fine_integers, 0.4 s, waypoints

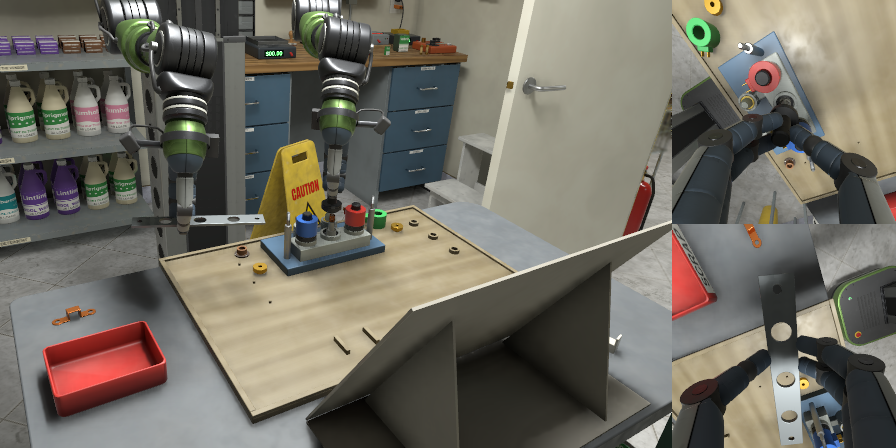R 612 -265 139, -7 -6 -100, -96 27 6, 22, tips 0 -20 145, 12 19 146, -12 19 146. L 615 -5 148, -4 3 -100, 83 -56 -5, 7, tips 0 13 145, 12 -10 146, -12 -12 146. Base. Camera 1354 -480 523, -74 49 -45, 52 85 7
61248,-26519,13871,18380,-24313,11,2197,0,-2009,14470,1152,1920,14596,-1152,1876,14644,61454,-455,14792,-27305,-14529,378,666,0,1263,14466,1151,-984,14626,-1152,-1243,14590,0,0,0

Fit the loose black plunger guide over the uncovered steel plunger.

61253,-26532,13915,18419,-24300,10,725,0,131,13635,1151,250,13998,-1152,-44,13861,61535,-240,14375,-27263,-14493,294,0,0,753,14264,1152,-542,14438,-1151,-813,14413,-15,-18,-3
